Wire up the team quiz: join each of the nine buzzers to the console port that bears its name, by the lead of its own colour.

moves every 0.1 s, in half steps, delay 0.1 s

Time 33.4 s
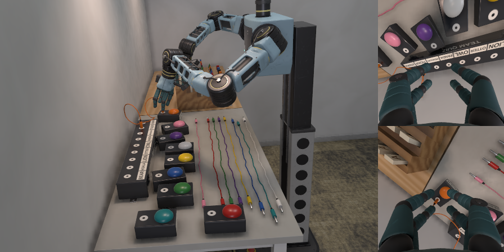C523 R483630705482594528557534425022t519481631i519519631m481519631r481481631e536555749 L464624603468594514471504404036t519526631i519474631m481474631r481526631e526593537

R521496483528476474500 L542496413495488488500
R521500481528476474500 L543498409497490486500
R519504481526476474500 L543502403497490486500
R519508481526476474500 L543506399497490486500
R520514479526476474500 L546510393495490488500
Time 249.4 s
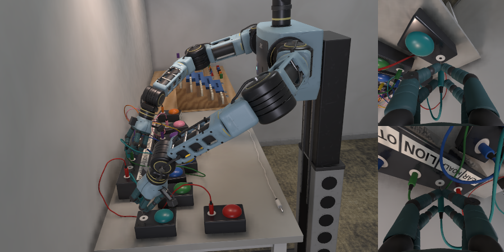C523 R438647542456585471552498415000t519495631i519508631m481513631r481487631e507578617 L459653464462585536431499428000t519507630i519493630m481487631r481513632e544566428

hold
hold
L502498504500500502500
R502502504498500504500 L502504504502500502500
R502504504498500506500 L502508504502500502500
R504508504495500508500 L502510504504500504500
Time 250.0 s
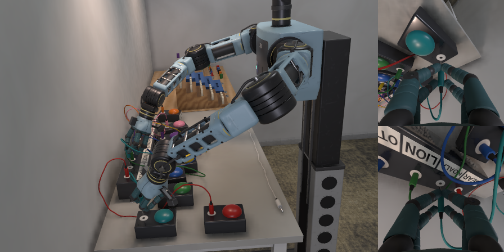C523 R438647543455585471552498415000t519495631i519508631m481513631r481487631e507578618 L459653464461585536431499428000t519507630i519493630m481487631r481513632e544566428

R504508504495500510500t500501499 L502508502
R504510504493500512500
R504512502493500512500 L502502502
R504512502495500510500t500502499 L502502502
R502512502 L502506502
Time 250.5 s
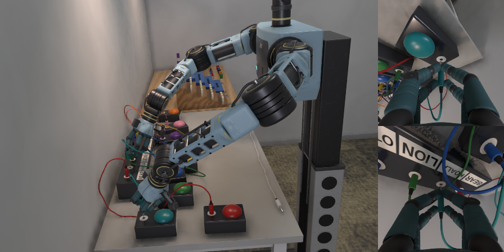C523 R438650543449580468552499415000t519495630i519508631m481513631r481487631e508581620 L459656465460584537431499428000t519507630i519493630m481487631r481513632e544567428

R502512502498500502500 L502510502
R502514502 L504512502
R504512502 L504512502
R504510502 L502510502
R502508502t500501500i500498499m500496499r500504499 L502506502t500500499i500501499m500504498r500495498
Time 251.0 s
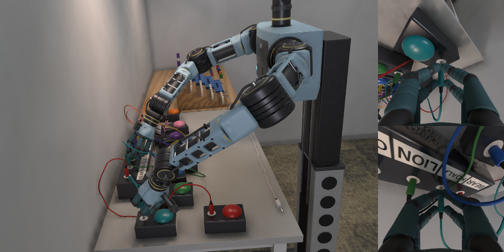C523 R438653543447578467552499415000t519495630i519508631m481513631r481487631e508583620 L459658465460584537431499428000t519507630i519493630m481487631r481513632e543568429

R502504502t500494501i500504500m500500499r500500499 Lt500505500i500495500m500500499r500499499
Rt500489500i500509500m500504500r500497500 Lt500510501i500490501m500496500r500503500
Rt500489500i500510500m500504500r500496500 Lt500509501i500490501m500496500r500504500
Ri500507501m500504501r500496501 Lm500496500r500504500
Lm500498500
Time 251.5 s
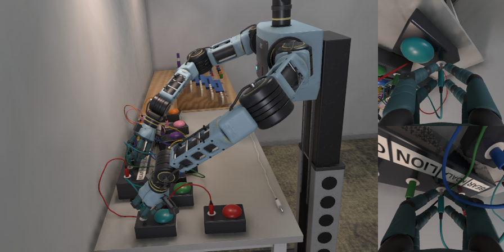C523 R438654543447578467552499415013t519485631i519514631m481516631r481484631e509584620 L459659465460584537431499428013t519515631i519486631m481484631r481515632e543569429

Rm500501500r500499500 Lt500501500
hold
R502496502 L502496504
R500492502 L500492504
R498488500 L500488506
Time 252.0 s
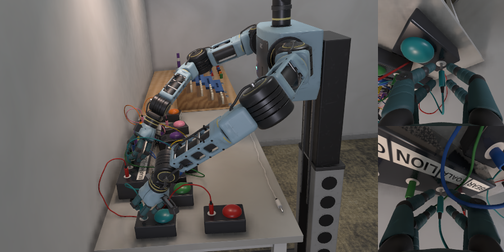C523 R438654543447578467552499415019t519482631i519518631m481517631r481483631e509584620 L459659465460584537431499428019t519517631i519483631m481482631r481518631e543569429

R498486500 L500484504
R498486500 L500484504
R498486500 L500484504
R498488500 L500486506
R500492500
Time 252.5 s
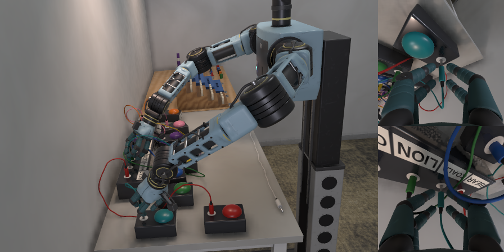C523 R437651543447578467552499415019t519482631i519518631m481517631r481483631e508582620 L459656465460584537431499428019t519517631i519483631m481482631r481518631e543568429

hold
L502498502
hold
hold
hold
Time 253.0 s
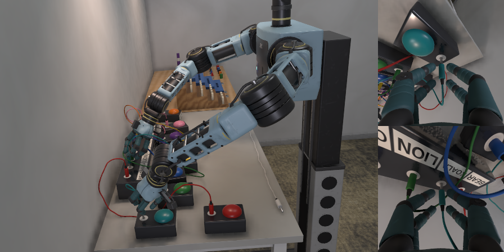C523 R436651542447578467552499415019t519482631i519518631m481517631r481483631e508582620 L458655465460584537431499428019t519517631i519483631m481482631r481518631e543567429

hold
R506498502r500500501 L500498500
R510498503t500504500i500496499m500497500r500503500 L498498500t500499500i500501500m500501500r500498500
Rt500503499i500494498m500495499r500505499 L498498500t500496499i500506498m500506498r500493498
Rt500503500i500497500m500497500r500503500 Lt500497500i500503500m500503500r500496500
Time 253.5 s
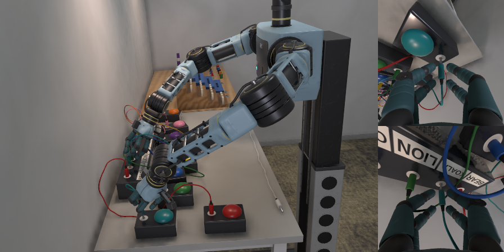C523 R437650542447578467552499415018t519483631i519517631m481517631r481483631e508582620 L458655465460584537431499428019t519517631i519483631m481483631r481518631e543567429

Rt500502500i500496499m500496499r500504499 Lt500497499i500505498m500505498r500495498
Rt500499500i500501500m500501500r500499500 Lt500501500i500499500m500499500r500501500
Rt500502500i500496499m500495499r500505499 Lt500498499i500504499m500504499r500496498
Rt500504501i500497501m500497501r500504501 Lt500497501i500502501m500502501r500497501
hold
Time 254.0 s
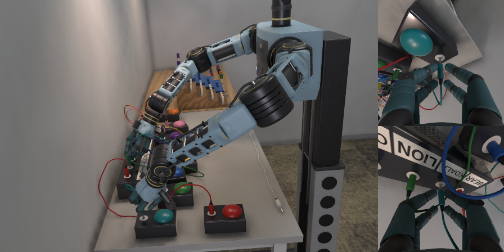C523 R437651542447578467552499415011t519486631i519513630m481513630r481487630e508582620 L458656465460584537431499428011t519514630i519487630m481487630r481513630e543568429

Rt500505500i500497501m500497501r500504501 Lt500497501i500502501m500502501r500498501
Rt500506500i500496500m500501500r500505500 Lt500495500i500504500m500503500r500496500
R504500500t500506500i500495500r500500499 Lt500495500i500504500m500504500r500495500
Rt500505500i500495500m500500499r500500499 Lt500495500i500504500m500499500r500501500
Rt500506500i500495500 Lt500495500i500504501r500501500
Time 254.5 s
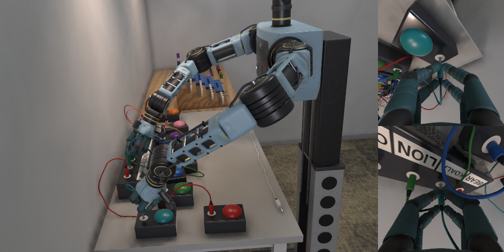C523 R437650542447578467552499415000t519494632i519508631m481512632r481491632e508582620 L458655465460584537431499428000t519508631i519492631m481489631r481509631e543568429

R502502502i500493499 L504502502t500494500i500505501
R502504504t500504498i500495498m500498499r500502499 L506504500i500506500
R502510504t500507496i500489495m500492497r500508497 L508510501t500497498i500504498m500501499r500498499
R502516504t500510495i500485493m500489496r500511496 L508514499t500497497i500507496m500505498r500495498
R500520504r500511496 L506520500t500495497i500508496r500494498
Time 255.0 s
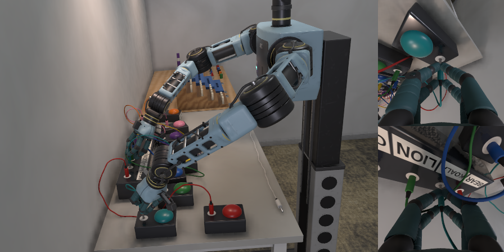C523 R437651542447578467552499415000t519496632i519507633m481511630r481491631e508583620 L458656465460584537431499428000t519505633i519492633m481488631r481510631e543568429

R500526504 L504522500m500505499
R500532502 L502526500t500495498i500507497
R502538502 L498528502
R502542502 L498530502i500506497
R504540504 L500534502t500496498
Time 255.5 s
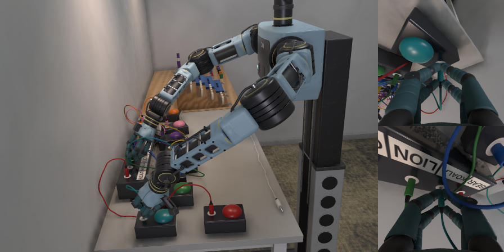C523 R437654542446577466552499415000t519496632i519507633m481510630r481492630e509584619 L459660464459583538431498428000t519505632i519493632m481489630r481509631e542570430

R504540504
Rt500508496i500488494m500492497r500509497 L496526502i500506497
hold
Ri500487494m500491497
Lt500497498i500505497
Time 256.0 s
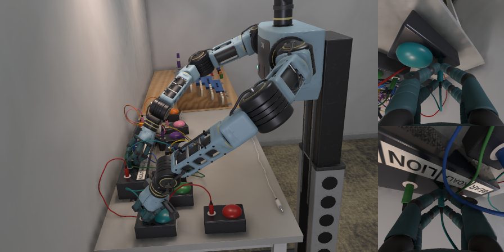C523 R437657542446577466552499415000t519496632i519507632m481510630r481492630e509586618 L459662464459583538431499428000t519505631i519493632m481489630r481509630e541572430

Rt500509496i500486494m500490497r500511496
R506516504t500508496i500487494m500491497r500509496 L500510504
R506508504t500504497i500492496m500494498r500506498 L502502504t500501499i500502498m500503499r500497499e494492502
R510496507t500498499i500498498m500498500r500501500 L504490502t500507500i500495500m500499500r500502500e500484498
R521478514t500486500i500511499m500508501r500490501 L514470495t500516500i500486500m500492500r500510500e515478489
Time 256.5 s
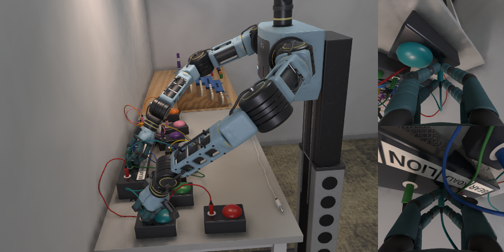C523 R437657542446577466552499415000t519495632i519507632m481510631r481491631e509586618 L459662464459583538431499428000t519506631i519492631m481489630r481509631e541571430

R536458525t500486499i500512499m500509500r500489500 L527450486m500492501r500510501e538472479
R555432538t500489500m500509500r500490500 L544426477t500508500r500508500e560470470
R573422551502500500500m500505500r500496500 L558418472i500497500e578474467
R578428562508496495500t500499500m500501500 L562422476492504497500
R575442567517492489500e517444569 L563438484484508493500
